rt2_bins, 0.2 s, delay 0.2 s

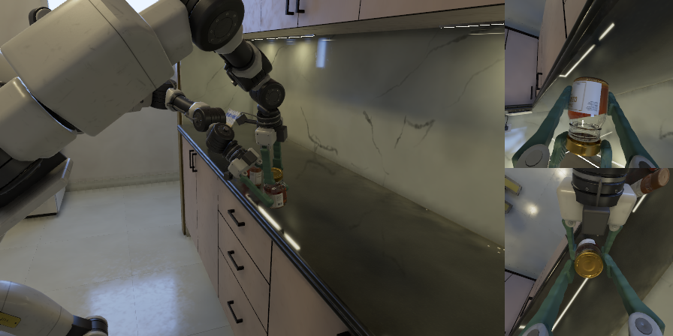R 683 13 144, 21 20 -96, 67 68 29, 57. L 701 26 67, 54 -59 -60, 83 48 28, 66. Camera 263 -875 477, 35 88 -31, 93 -36 3

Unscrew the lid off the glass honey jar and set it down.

0 128 128 128 128 128 128 157 128 128 128 128 126 130 138
